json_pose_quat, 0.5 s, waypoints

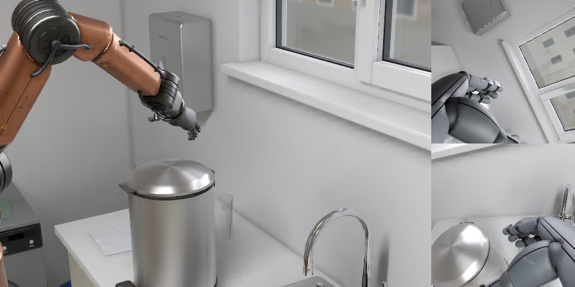R 455 -417 1506, 56 65 -51, 54 -76 -36, 81, tips 13 -10 103, 18 89 104, 3 90 105, -11 90 102. L 422 96 1713, 5 -98 17, -91 3 42, 81, tips 13 10 103, 18 -89 104, 3 -89 105, -11 -90 102. Camera -982 -956 1972, 91 27 -32, 28 -96 -2
{"right": {"position": [0.455, -0.417, 1.506], "rotation": [0.297, -0.850, -0.183, -0.394], "gripper": 0.081, "thumb": [0.013, -0.010, 0.103], "index": [0.018, 0.089, 0.104], "middle": [0.003, 0.090, 0.105], "ring": [-0.011, 0.090, 0.102]}, "left": {"position": [0.422, 0.096, 1.713], "rotation": [0.636, 0.550, -0.332, 0.427], "gripper": 0.081, "thumb": [0.013, 0.010, 0.103], "index": [0.018, -0.089, 0.104], "middle": [0.003, -0.089, 0.105], "ring": [-0.011, -0.090, 0.102]}}

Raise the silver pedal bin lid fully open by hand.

{"right": {"position": [0.515, -0.362, 1.401], "rotation": [0.099, -0.873, -0.318, -0.357]}, "left": {"position": [0.423, 0.096, 1.713]}}
